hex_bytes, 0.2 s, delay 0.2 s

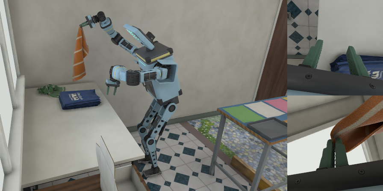R -562 307 2215, -89 44 -10, 43 90 4, 4. L -235 798 1810, -17 98 -5, -92 -18 -34, 49. Base. Camera 1769, 2 40 91, 100 -6 0

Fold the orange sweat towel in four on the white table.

80A7FA8018127FB803FFF8008008008008008008E9800800800
